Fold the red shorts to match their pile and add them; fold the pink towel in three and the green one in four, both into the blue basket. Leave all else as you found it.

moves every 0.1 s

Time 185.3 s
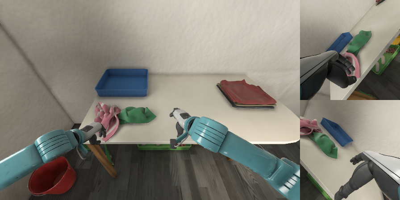C542 R531608322497598520487479597096t515488623i521606624m505607626e600594267 L444625317502599513481513403018t514470623i523436627m504438625e381586242 E500542

L500505507505499499500t501507501i499494499m500492500
L499505507506498499500t501502500i499499498m500497500
L500506506506498499500t501507500i499494499m500493500
L500506506505499499500t501502500i499498499m500498500
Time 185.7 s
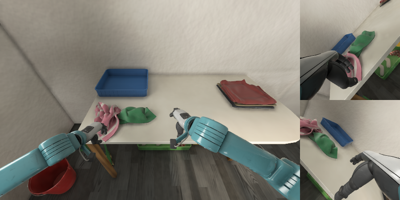C542 R531608322497598520487479597096t515488623i521606624m505607626e600594267 L444627321503598521483521404029t515475624i522431625m504432625e382588240 E500542

L500507505505499499500t500507501i499493500m500493500
L500507505506499499500t500503500i500497500m500496500
L500507504506499499500t500507500i500493500m500493500
L500507504505499499500t500503500i500498500m500498500
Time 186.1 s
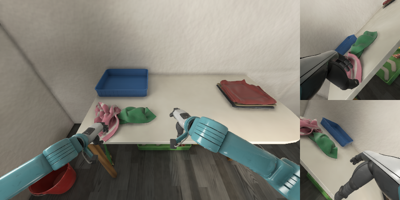C542 R531608322497598520487479597096t515488623i521606624m505607626e600594267 L444630323504596528485529405041t515481624i521425625m504425625e384591237 E500542

L500508503505499499500t500507500i500493500m500494500
L500508502505499499500i500495500
L500509502
L500510502
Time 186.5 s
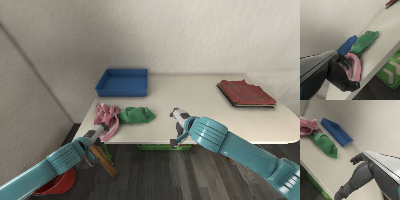C542 R531608322497598520487479597096t515488623i521606624m505607626e600594267 L444633324505594534486534407053t515487624i521419625m504419625e386593234 E500542

L500511502
L500510501
L500506500
hold
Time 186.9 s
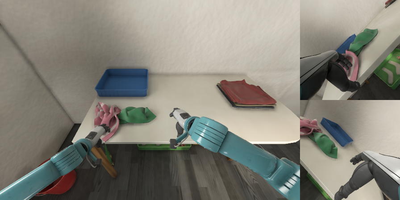C542 R531608322497598520487479597096t515488623i521606624m505607626e600594267 L444637325505594534486534407054t515488624i521419625m504419625e387595233 E500542

hold
L500502500
L500504500t501500500i500501500
L500506500
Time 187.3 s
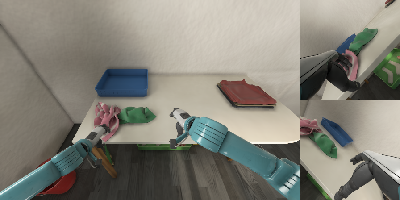C542 R531608322497598520487479597096t515488623i521606624m505607626e600594267 L444638325505594534486534407054t515488624i521419625m504419625e388595233 E500542

L500506501t500499500
L500507501t500499500
L500506500
hold
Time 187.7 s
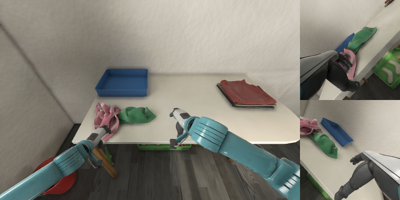C542 R531608322497598520487479597096t515488623i521606624m505607626e600594267 L444640325505594534486535407053t515487624i521420625m504419625e388596233 E500542

Lm501501500
L500501500
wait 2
L500500498t500498500i500501500
L499500497t500490499i500506499m500503499
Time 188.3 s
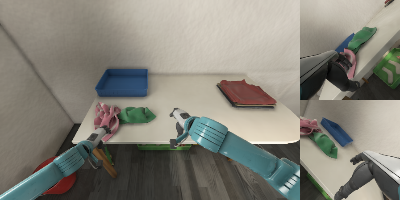C542 R531608322497598520487479597096t515488623i521606624m505607626e600594267 L444640325505594534486535407053t515487624i521419625m504419625e388596232 E500542

L499499496t500496500i500505500m500505500
L499499496t500491499i500507499m500504499
L499499496t500500501i500501500m500501500
L500499497t500498500i500504500m500505500
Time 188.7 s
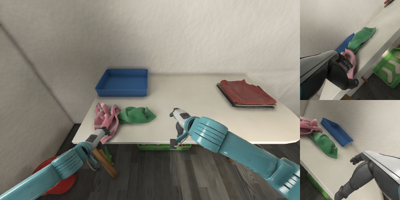C542 R531608322497598520487479597096t515488623i521606624m505607626e600594267 L444640323505594534486535407040t515478624i521425625m504423625e388596231 E500542

L500499497m500504501
L500498497t500496500m500504500
L499499497i500504500m500505500
L499499497t501490498i500506499m500504499
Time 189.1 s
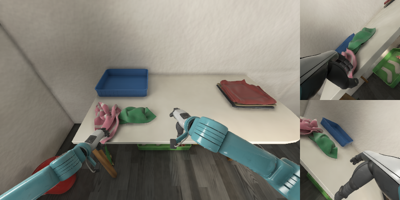C542 R531608322497598520487479597096t515488623i521606624m505607626e600594267 L444639322505594534486534407034t515476624i521429625m504427625e387595230 E500542

L500499497t502476492i499516496m500509497
L500499497t504464485i499524492m500514495
Li499520493m500512496
L499500498t502481492i499515495m500509498
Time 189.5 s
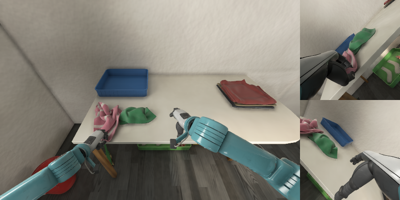C542 R531608322497598520487479597096t515488623i521606624m505607626e600594267 L444639321505594534486534407001t517456618i521441622m504439622e387595229 E500542

L499499498t502481491i499517494m500507499
L500499498t502480490i500518493
Lt503480490i500519492m500508498
L500500499t502483493i499517494m500507499e498498502
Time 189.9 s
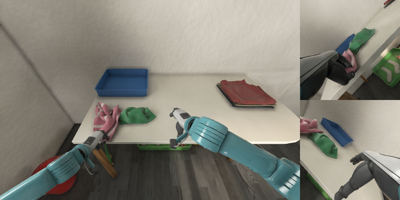C542 R531608322497598520487479597096t515488623i521606624m505607626e600594267 L444639320505594534486534407000t517455619i521440624m504442623e386594229 E500542

L500500499t501484493i499517494
Li500518494
L500500499t501485494i500517494
Lt501483493i499517493m501507497
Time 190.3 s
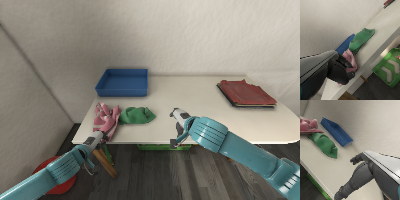C542 R531608322497598520487479597096t515488623i521606624m505607626e600594267 L444638320505594534486535407000t517456621i521441625m504443624e386594229 E500542

Lt501482492i499518493
Lt502478489i499521491m501508496
Lt502474485i498525489m500510495
Lt502472485m500511495
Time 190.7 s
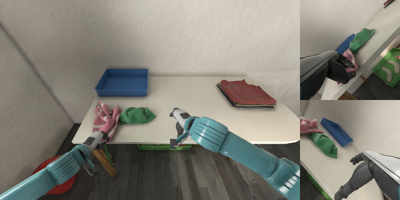C542 R531608322497598520487479597096t515488623i521606624m505607626e600594267 L444638319505594534486535407000t519456621i526442625m505444624e386594229 E500542

Lt501471484
Li497525488
Lt503471483i497526487m501511495
Li498527487
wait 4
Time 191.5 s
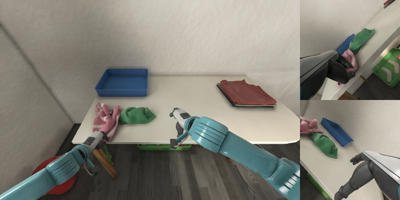C542 R531608322497598520487479597096t515488623i521606624m505607626e600594267 L444638319505594534486535407000t518456622i522441626m506445625e386594229 E500542

hold
hold
hold
hold
Lt503470483
hold
hold
hold
hold
hold
hold
hold
hold
hold
hold
hold
hold
hold
hold
hold
hold
hold
hold
hold
Lm500512494
hold
hold
hold
hold
hold
hold
hold
hold
hold
hold
hold
hold
hold
hold
hold
hold
hold
hold
hold
hold
hold
hold
hold
hold
hold
hold
Lm499512494
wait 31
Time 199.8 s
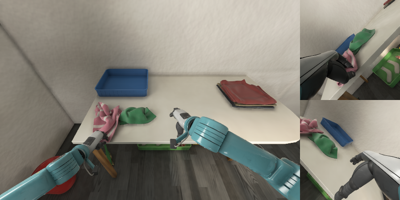C542 R531608322497598520487479597096t515488623i521606624m505607626e600594267 L444638319505594534486535407000t517456622i522441626m504445625e386594229 E500542

L499492501501500500500
L498483502
L498476504502500500500
L499474506503500499500
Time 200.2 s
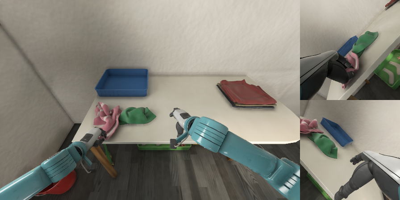C542 R531608322497598520487479597096t515488623i521606624m505607626e600594267 L443631321505593536486537408000t517456622i522441626m504445625e384592230 E500542

L498471508504500499500
L497469511505501499500
L496466515506501499500
L495463518506501499500i498528487
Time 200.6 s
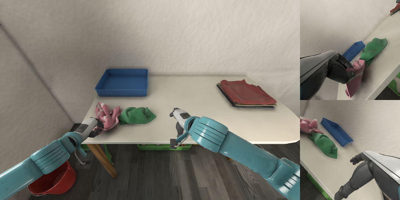C542 R531608322497598520487479597096t515488623i521606624m505607626e600594267 L442617326507590543486544411000t517456622i522441626m504445625e381588233 E500542

L494461520506501499500e491484516
L494459522506501499500
L495459521506501499500t504469483i499528486
L496460520507502499500
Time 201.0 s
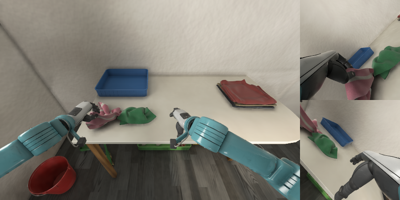C542 R531608322497598520487479597096t515488623i521606624m505607626e600594267 L440600335509586550485551415000t517456622i521441626m504445625e378582240 E500542

L497460519508502499500m501512494
L497460518509503498500t504469482
L497460517509503498500i498529486
L497460517510503498500
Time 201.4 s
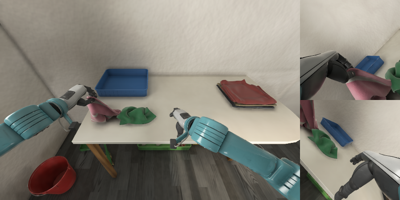C542 R531608322497598520487479597096t515488623i521606624m505607626e600594267 L438583343513579560483562423000t517455622i522441626m504446625e377578245 E500542

L498460517510503498500
L498460516509503498500m501512493
L498459516509503497500
L499461515509503498500
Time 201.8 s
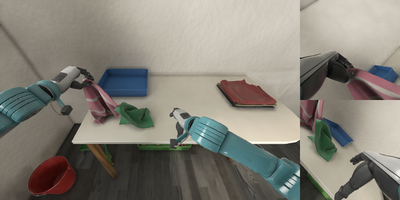C542 R531608322497598520487479597096t515488623i521606624m505607626e600594267 L438565351519570569482572433000t518455622i522441626m505446625e377574250 E500542

L500475510506502499500e501494509
Le500496503
L500499500501500499500
hold
